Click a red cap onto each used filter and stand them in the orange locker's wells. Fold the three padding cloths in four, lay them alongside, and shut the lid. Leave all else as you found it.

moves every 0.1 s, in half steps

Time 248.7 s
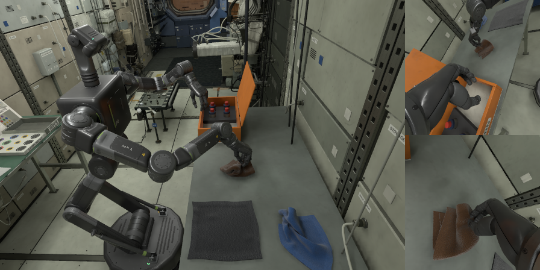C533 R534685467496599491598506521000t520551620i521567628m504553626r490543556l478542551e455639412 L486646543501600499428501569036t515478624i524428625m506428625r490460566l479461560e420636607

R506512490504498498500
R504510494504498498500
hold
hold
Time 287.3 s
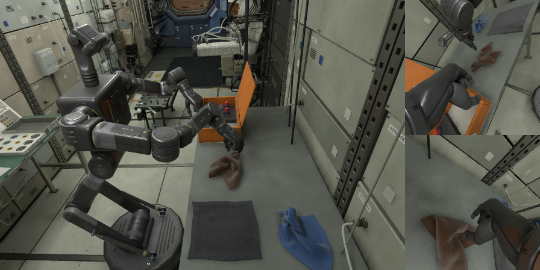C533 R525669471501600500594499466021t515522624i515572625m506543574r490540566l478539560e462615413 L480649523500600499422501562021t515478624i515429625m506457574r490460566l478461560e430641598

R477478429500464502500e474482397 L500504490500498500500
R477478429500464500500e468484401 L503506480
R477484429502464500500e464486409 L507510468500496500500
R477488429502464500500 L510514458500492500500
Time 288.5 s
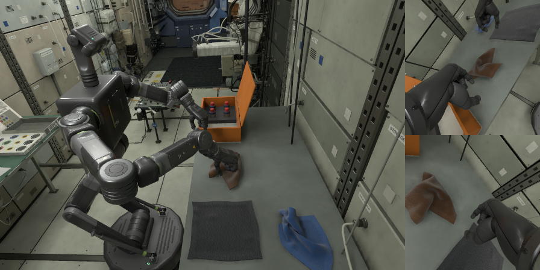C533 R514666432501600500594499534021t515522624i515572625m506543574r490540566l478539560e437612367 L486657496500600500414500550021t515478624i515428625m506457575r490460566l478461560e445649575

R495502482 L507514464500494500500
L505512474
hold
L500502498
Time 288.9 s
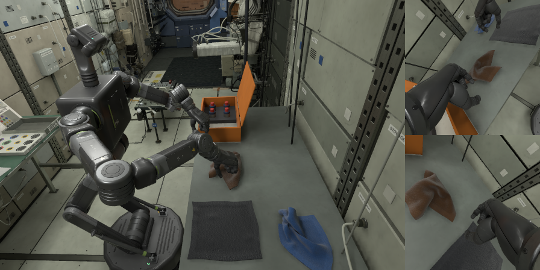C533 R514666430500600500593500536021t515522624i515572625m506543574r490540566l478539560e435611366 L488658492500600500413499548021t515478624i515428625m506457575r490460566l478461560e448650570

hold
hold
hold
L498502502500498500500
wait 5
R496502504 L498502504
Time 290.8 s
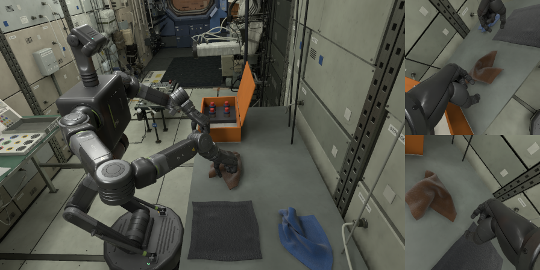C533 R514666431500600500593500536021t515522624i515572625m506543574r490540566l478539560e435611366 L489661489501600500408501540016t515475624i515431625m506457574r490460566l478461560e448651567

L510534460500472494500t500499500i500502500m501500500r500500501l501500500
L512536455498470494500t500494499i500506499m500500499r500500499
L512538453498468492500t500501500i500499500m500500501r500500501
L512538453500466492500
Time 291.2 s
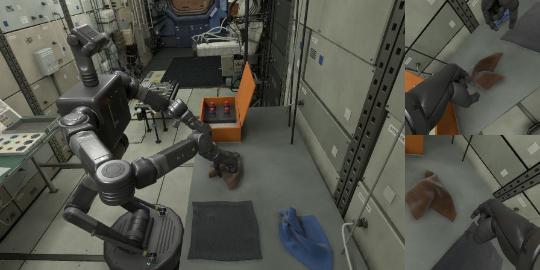C533 R514666430500600500593500536021t515522624i515572625m506543574r490540566l478539560e435611366 L492668480505600499402505520010t515471624i516435625m506457574r490460566l479461559e448656556

L512538453500466492500
L512538455498468494500
L510534462498468494500
L509530470500468494500
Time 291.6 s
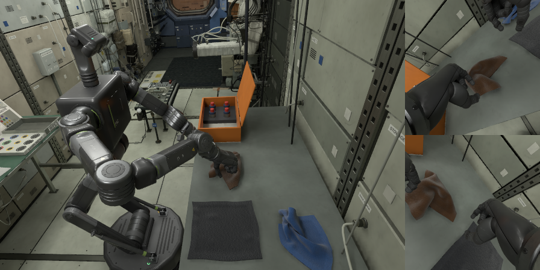C533 R514666430500600500593500536021t515522624i515572625m506543574r490540566l478539560e435611366 L495675471509600500400509498013t515473624i516433625m506457575r490460566l479461560e448659544

L509532470500478494500
L511538468500488496500
L511544470
L511542474e499500478
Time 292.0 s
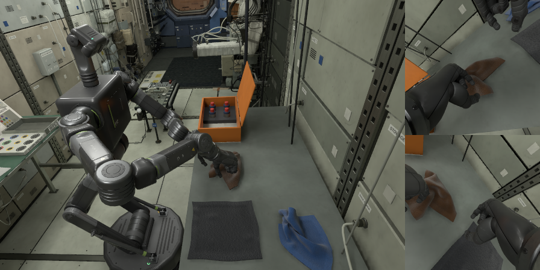C533 R514666430500600500593500536021t515522624i515572625m506543574r490540566l478539560e435611366 L497682465510599501401510489013t515473624i516433625m506457575r490460566l479461560e446660535

L509538480
L508526488
L502516494
hold
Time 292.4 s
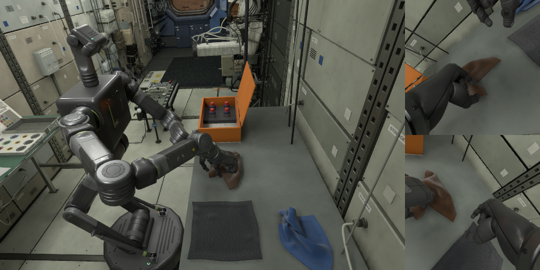C533 R514666430500600500593500536021t515522624i515572625m506543574r490540566l478539560e435611366 L498687462510599501401511490013t515473624i516433625m506457575r490460566l479461560e446661533

hold
hold
L498520502498498500500
L498536504
L498534504
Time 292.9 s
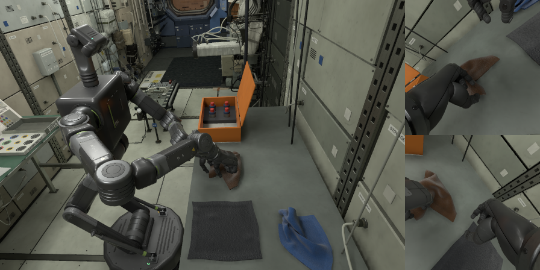C533 R514666430500600500593500536021t515522624i515572625m506543574r490540566l478539560e435611366 L498690462510599501401510489013t515473624i516433625m506457575r490460566l479461560e445662533

hold
hold
Lt500496499i500503499m500500499r500500499
Lt501490498i501510498m500500497r500500497l500500498
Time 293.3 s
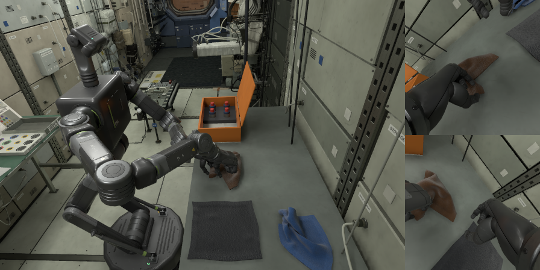C533 R514666430500600500593500536021t515522624i515572625m506543574r490540566l478539560e435611366 L498692462510599501401510489010t515471623i516435624m506457574r490460566l479461560e444663534

L498502502t501484496i502515496l500500497
L498504502m500500497r500500497
L498500502t499509502i498491502m500500502r500500502l500500502
Lr500500502l500500502
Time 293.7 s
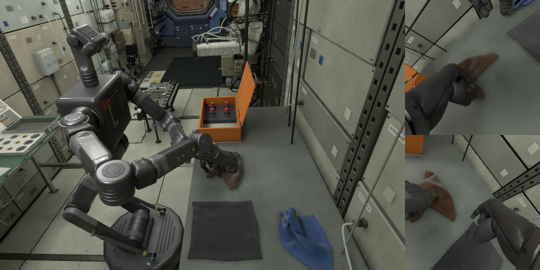C533 R514666430500600500593500536021t515522624i515572625m506543574r490540566l478539560e435611366 L498692462510599501401510489001t515465622i516440624m506457573r490460564l479461558e444663534

hold
Lt500505501r500500501l500500501
hold
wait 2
L498504502
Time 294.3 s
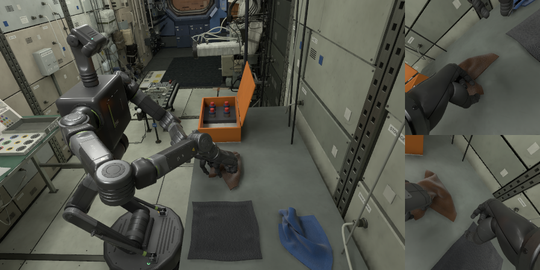C533 R514666430500600500593500536021t515522624i515572625m506543574r490540566l478539560e435611366 L498692462510599501401510489013t515473624i515434625m506457574r490460566l479461560e444663534

L498506502
L500508502
L500508502
hold
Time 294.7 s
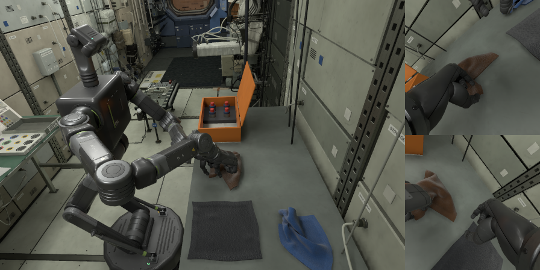C533 R514666430500600500593500536021t515522624i515572625m506543574r490540566l478539560e435611366 L499693462510599501401510489013t515473624i515434625m506457574r490460566l479461560e444663534

L498506500
hold
L498504502
hold
hold
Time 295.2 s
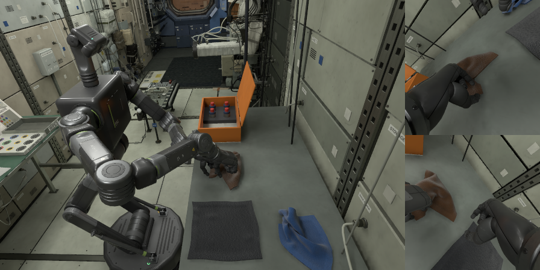C533 R514666430500600500593500536021t515522624i515572625m506543574r490540566l478539560e435611366 L499694462510599501401510489013t515473624i515434625m506457574r490460566l479461560e443663534

hold
Lt500496500i500502500
L498504502t500495500i500503500
L500506502i500504500
L500508502t500496500i500504500
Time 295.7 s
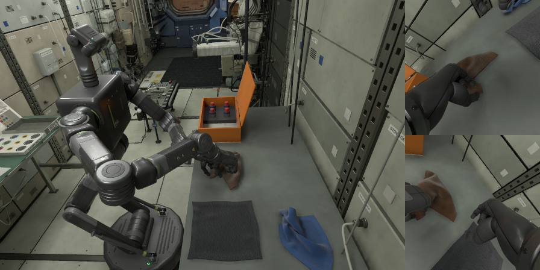C533 R514666430500600500593500536021t515522624i515572625m506543574r490540566l478539560e435611366 L499694462510599501401510489007t515469624i515436625m506457574r490460566l479461560e443663534

Lt500496500i501504500
L498508500i501504500
Lt500496500i501504500
L498506502t500496500i500504500
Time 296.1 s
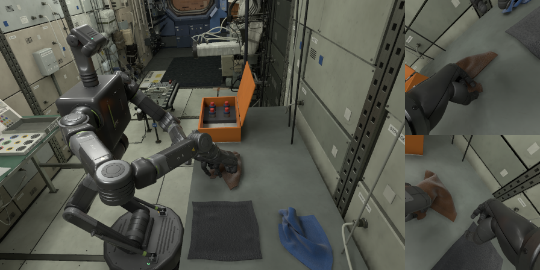C533 R514666430500600500593500536021t515522624i515572625m506543574r490540566l478539560e435611366 L499695462511599500401511489002t515465624i516439626m506457574r490460566l479461560e443663534

Lt500496500i500505500
Lt500496500i500506500
Lt500496500i501507500
Lt500495500i501508499
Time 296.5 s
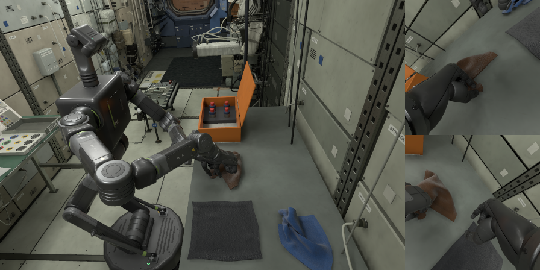C533 R514666430500600500593500536021t515522624i515572625m506543574r490540566l478539560e435611366 L499695462511599500401511489000t515462625i516442627m506457574r490460566l479461560e443663534

Lt500494500i501503499
Lt500493499
Lt500492499
Lt500495498i501509498
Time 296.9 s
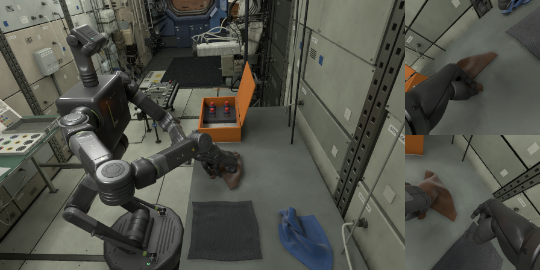C533 R514666430500600500593500536021t515522624i515572625m506543574r490540566l478539560e435611366 L499695462511599500401511489000t515459626i516441627m506457574r490460566l479461560e443663534

Lt501491496i502514496m500500498r500500498l500500498
Lt501488495i503518495m500500497r500500497l501500497
Lm500500497
Lm500500497r500500497l501499497
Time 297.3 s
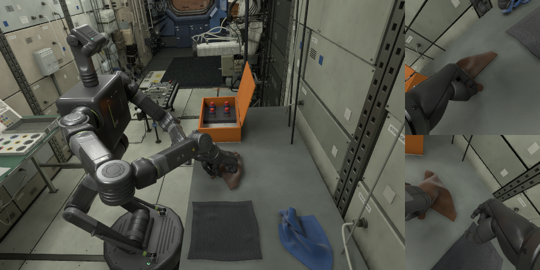C533 R514666430500600500593500536021t515522624i515572625m506543574r490540566l478539560e435611366 L499695462511599500401511489000t516456624i517448626m506457571r491460563l479461557e443663534

Lt500490496m500500497r500500497
Lm500500497l500500498
Lm500500497r500500497l500500498
Li501512495m500500497l500500498
Lm500500497r500500497l500499498
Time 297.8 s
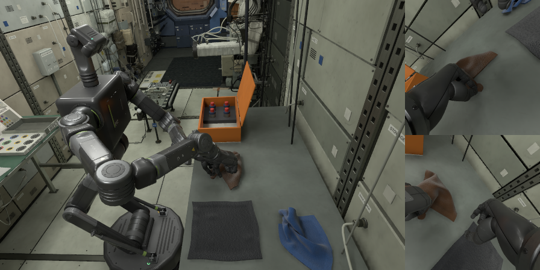C533 R514666430500600500593500536021t515522624i515572625m506543574r490540566l478539560e435611366 L499695462511599500401511489000t515457624i517448626m506457567r491460559l479460554e443663534

Lm500500497r499499498l500499498
hold
Lm500499498r499499499l500499499
Lr500499499l500499499
Lm500499499
Lt502483493i503519492r500498499
Lt503481492i504521491
hold
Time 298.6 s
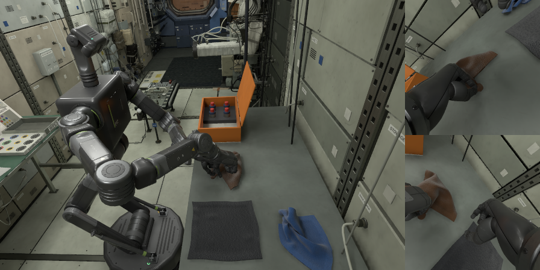C533 R514666430500600500593500536021t515522624i515572625m506543574r490540566l478539560e435611366 L499695462511599500401511489000t514456624i518448626m506455563r490457556l478458551e443663534

L498506502
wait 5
L498496502
L498490504
L496482510500504502500
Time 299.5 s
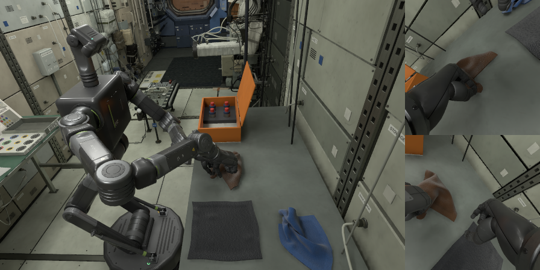C533 R514666430500600500593500536021t515522624i515572625m506543574r490540566l478539560e435611366 L499694462510599501401510489000t513456624i516448626m506455563r490457556l478458551e443663533

L495474514500508504500
L493472520500516506500t504481492
L493472522500524508500
L493474524500526510500
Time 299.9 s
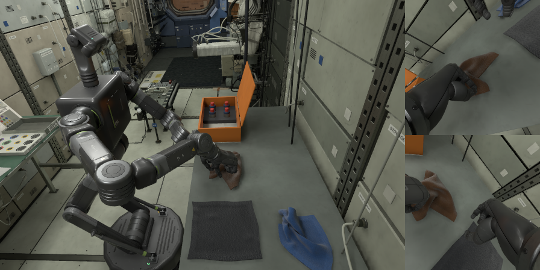C533 R514666430500600500593500536021t515522624i515572625m506543574r490540566l478539560e435611366 L498689465507600500400507499000t513456623i516448626m506455563r490457556l478458551e445662539

L493476524500526510500
L493482522500522510500
L495486518500516508500
L496492510
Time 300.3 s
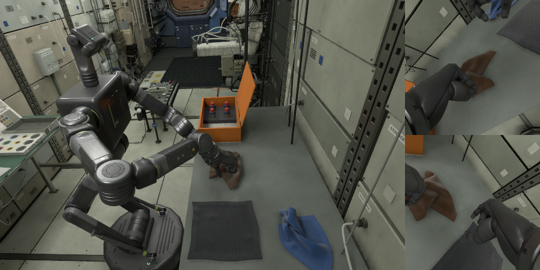C533 R514666431500600500593500536021t515522624i515572625m506543574r490540566l478539560e435611366 L496685469500600500401500514000t513456623i516448626m506455563r490457556l478458551e446660545

hold
hold
hold
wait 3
R500504506500494500500 L498498504500502500500t503485494i503518492m500500501
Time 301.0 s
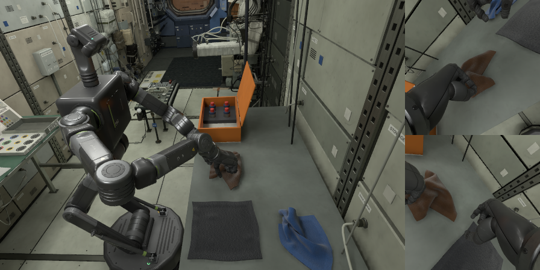C533 R514666430500600500593500536021t515522624i515572625m506543574r490540566l478539560e435611366 L496684470500600500401500515000t513456623i517448626m506455563r490457556l478458551e447660545

R500508508500488500500 L498496506t503500498i501503497m500501505r500501502l501502502
R502514512500480500500 L498492510500504500500t502516501i498485500m500499507r500502507l500501504
R505518514500474500500 L496492510500506500500t501522501i497480500m500501509r500502505l500502505
R507522518500466498500 L494490512500506500500m500502505r500501503
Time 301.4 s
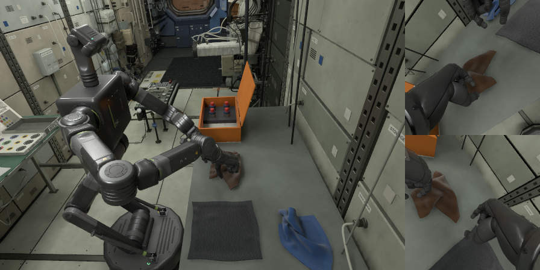C533 R515669433500600500587500549021t515522624i515572625m506543574r490540566l478539560e436612367 L496682471500600500402500518013t515472624i516433626m506456571r490459562l478460555e447659547

R507524520500464498500 L495488514500506500500m500501504r500500502l500500502
R507526522500462500500 L497486516500506500500i499498500r500500502l501500502
R507526522500462500500 L497486516500508500500r500500502
R507524520500462500500 L495486516500508500500r500500502l500500502
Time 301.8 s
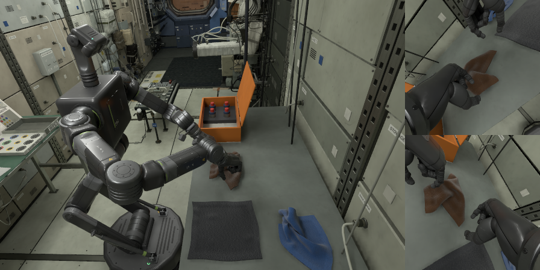C533 R517674436500600500571500570021t515522624i515572625m506543574r490540566l478539560e439615370 L495679474500600500403500523021t515478624i515428626m506457574r490460564l479461558e447659550

R507524518500462500500 L497486516500506498500r500500502l500500502e507488520
R507522518500462498500 L497486514500506500500r500500502
R505522516500462498500 L495486514500508500500
R505522518498464500500 L495488516500508500500
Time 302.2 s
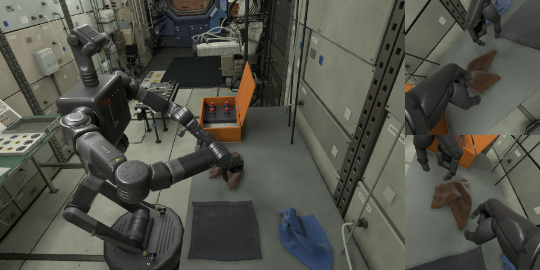C533 R518678439500600501551499586021t515522624i515572625m506543574r490540566l478539560e443620375 L495677476500600500404500527021t515479624i515428626m506457574r490460566l478461559e448657553

R507526518498468500500 L495488516500508500500
R509536524498478500500e523514535 L497488514500506500500
R511546526 L496488512500504500500
R509542524 L496492510500504500500
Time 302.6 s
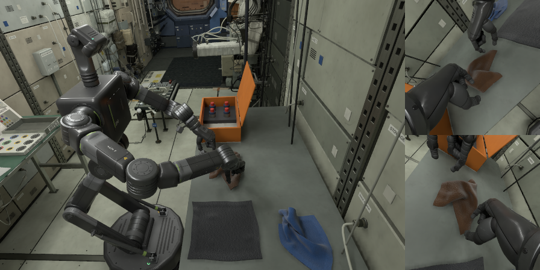C533 R520685444499600500540501592021t515522624i515572625m506543574r490540566l478539560e447623382 L494674479500600500405500531021t515479624i515428626m506457574r490460566l478461559e448656556

R507532518 L498494508500504500500
R502516508
R500508504 L498500502
hold
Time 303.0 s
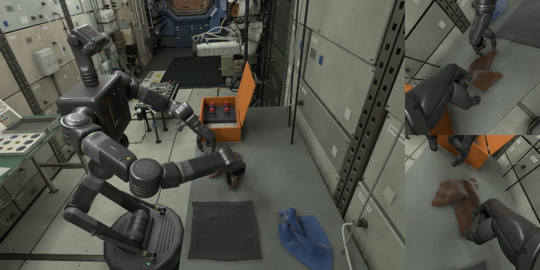C533 R521688445500600500540501592021t515522624i515572625m506543574r490540566l478539560e448626385 L494673479500600500405500532021t515479624i515428626m506457574r490460566l478461559e448655557

hold
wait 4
R500498500
hold
hold
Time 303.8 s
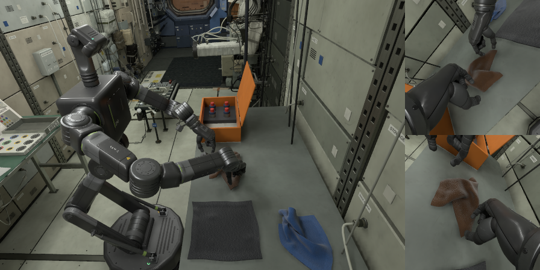C533 R521688445500600500540501592021t515522624i515572625m506543574r490540566l478539560e448626385 L494673479500600501405500532021t515479624i515428626m506457574r490460566l478461559e448655557

R498502502
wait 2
R498504502
R498506502
R496508502
R498508502
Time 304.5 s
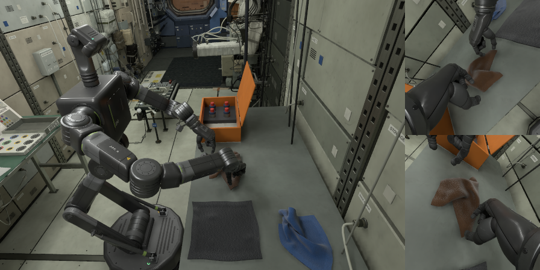C533 R521689445500600500540501592021t515522624i515572625m506543574r490540566l478539560e448626385 L494673479500600501405500532021t515479624i515428626m506457574r490460566l478461559e448655557

R498510502
R498510500502500498500
R496512500
R496512500
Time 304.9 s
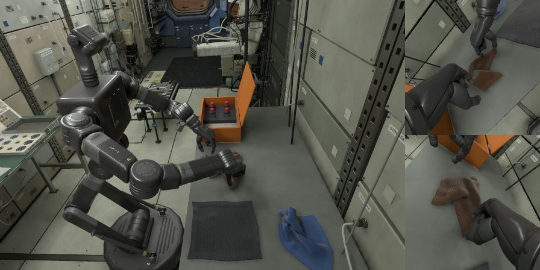C533 R521691445500600500540499592021t515522624i515572625m506543574r490540566l478539560e448627385 L494673479500600501405500532021t515479624i515428626m506457574r490460566l478461559e448655557

R498512502
R498512502
R498510502
R498510502
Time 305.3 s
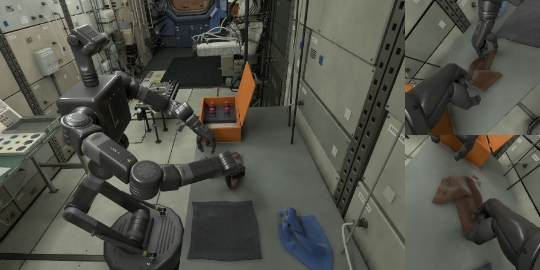C533 R521693445500600500540499592021t515522624i515572625m506543574r490540566l478539560e448629385 L494673479500600501405500532021t515479624i515428626m506457574r490460566l478461559e448655557

R498510502
R498512502
R498512502
R498512502
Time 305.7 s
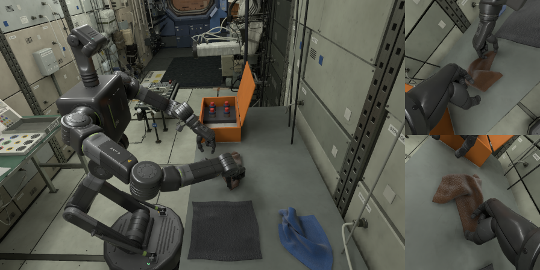C533 R521695445501600501540499592021t515522624i515572625m506543574r490540566l478539560e448630386 L494673479500600501405500532021t515479624i515428626m506457574r490460566l478461559e448655557

R498500500
Rt500503500i500498500
Rt501507499i501494499m500500498r500500498l501500498
Rt501511498i501490498m500500497r500500497
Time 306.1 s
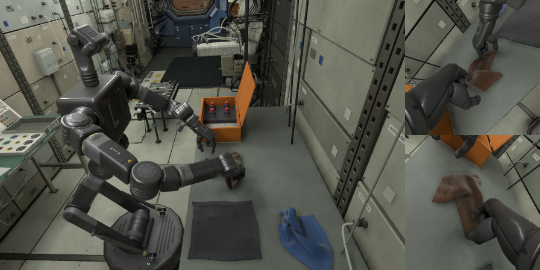C533 R521694445501600501540499592018t515524624i516570625m506543574r490540566l478539559e448630386 L495673479500600501405500532021t515479624i515428626m506457574r490460566l478461559e448655557

Ri501491498m500500497l501500497
Rt500507499i500493499m500500497r500500497
Rt500503500i500497500m500500497r500500497l501500498
Rt499500501i499500501m500500497r500500497l500500498
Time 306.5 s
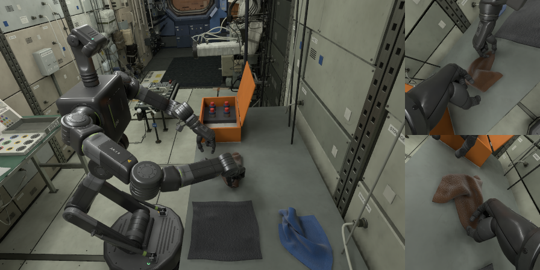C533 R521695445501600500540499592004t516534622i516561623m507543570r490540562l479539556e448630386 L494673479500600501405500532021t515479624i515428626m506457574r490460566l478461559e448655557

R498502502m500500497r500500497l500500498
R498504502t499498501m500501498r500501498l500501498
R498506502m500501500l500501500
R498508500i500501501m500500501r499501501
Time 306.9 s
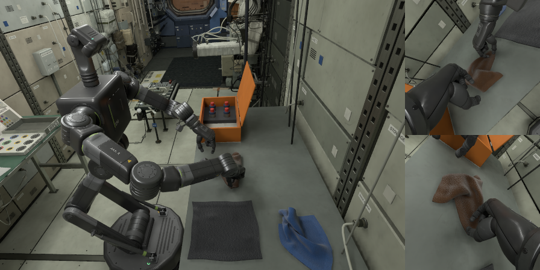C533 R521695445501600501540499592006t515532624i516562624m507544567r490541560l479540554e448630386 L494673479500600501405500532021t515479624i515428626m506457574r490460566l478461559e448655557

Ri500502501m500500503r499500502l500500502
Rr500500503l500499502
Rm500500503l500499502
Rr500500502
R498508502t500498501l501500501
Rm500500501l501500501
